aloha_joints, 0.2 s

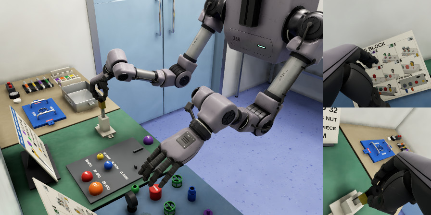R joints 24 10 90 -22 -93 52, 550 -421 194, -1 0 -100, 50 -86 0, 23, tips 15 28 124, 22 65 125, 5 67 126, -11 40 59, -27 38 54. L joints 27 -6 102 0 -73 13, 646 210 285, 31 -24 -92, -95 -17 -28, 96, tips 15 12 123, 26 -105 124, 5 -106 125, -16 -106 122, -40 -102 103. Torso joints 588. Base. Camera 964 691 819, -48 -71 -51, -82 57 -1
[0.467, -0.102, 1.777, 0.005, -1.281, 0.235, 1.00, 0.015, 0.012, 0.123, 0.026, -0.105, 0.124, 0.005, -0.106, 0.125, -0.016, -0.106, 0.122, -0.040, -0.102, 0.103, 0.415, 0.168, 1.573, -0.380, -1.623, 0.909, 0.24, 0.015, 0.028, 0.124, 0.022, 0.065, 0.125, 0.005, 0.067, 0.126, -0.011, 0.040, 0.059, -0.027, 0.038, 0.054, 0.588, 0.000, 0.000, 0.000]

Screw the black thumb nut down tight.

[0.468, -0.102, 1.776, 0.005, -1.280, 0.236, 1.00, 0.015, 0.012, 0.123, 0.026, -0.105, 0.124, 0.005, -0.106, 0.125, -0.016, -0.106, 0.122, -0.040, -0.102, 0.103, 0.318, 0.295, 1.723, -0.047, -1.494, 0.547, 0.31, 0.015, 0.024, 0.124, 0.022, 0.068, 0.125, 0.005, 0.071, 0.126, -0.011, 0.040, 0.059, -0.027, 0.038, 0.053, 0.588, 0.000, 0.000, 0.000]
